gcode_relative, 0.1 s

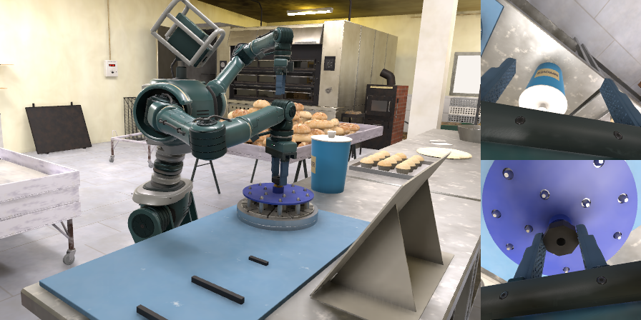R 413 -191 128, 0 1 -100, -58 81 1, 40. L 356 218 375, 0 0 -100, 0 100 0, 110. Base. Camera 540 -1359 436, -20 96 -21, 98 21 3

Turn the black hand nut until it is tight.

T1 G91 G1 X0.4 Y0.1 Z-0.1 A0.0 B0.0 C-2.9 S2.5
